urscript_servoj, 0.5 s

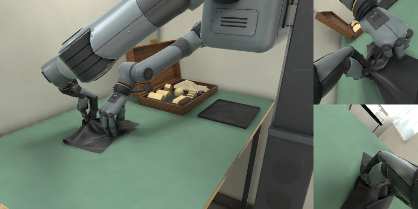R joints 45 29 -82 93 58 -36 -16, 434 85 803, 4 0 -100, 3 100 0, 0, tips 17 38 122, 24 49 124, 6 48 124, -14 43 57. L joints 38 36 -51 78 86 -60 -63, 549 92 828, -1 -1 -100, 3 100 -1, 0, tips 17 -42 122, 24 -57 124, 6 -54 123, -14 -43 57. Torso joints 760. Base. Camera -129 745 1224, 48 -81 -34, -85 -52 4
servoj([0.7919, 0.5137, -1.4398, 1.6301, 1.0161, -0.6246, -0.2859]) # right
rq_move(255) # right
set_thumb([0.017, 0.038, 0.122]) # right
set_index([0.024, 0.049, 0.124]) # right
set_middle([0.006, 0.048, 0.124]) # right
set_ring([-0.014, 0.043, 0.057]) # right
servoj([0.6618, 0.6242, -0.8848, 1.3625, 1.5046, -1.0556, -1.0991]) # left
rq_move(255) # left
set_thumb([0.017, -0.042, 0.122]) # left
set_index([0.024, -0.057, 0.124]) # left
set_middle([0.006, -0.054, 0.123]) # left
set_ring([-0.014, -0.043, 0.057]) # left
set_torso([0.760])
set_base([0.000, 0.000, 0.0000])

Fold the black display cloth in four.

servoj([0.8265, 0.5311, -1.4177, 1.6729, 1.0742, -0.6767, -0.2749]) # right
set_thumb([0.020, 0.063, 0.111]) # right
set_index([0.023, 0.035, 0.119]) # right
set_middle([0.006, 0.034, 0.117]) # right
set_ring([-0.013, 0.042, 0.057]) # right
set_thumb([0.020, -0.065, 0.111]) # left
set_index([0.023, -0.043, 0.118]) # left
set_middle([0.006, -0.043, 0.117]) # left
set_ring([-0.013, -0.043, 0.057]) # left
set_base([0.000, 0.000, 0.0004])
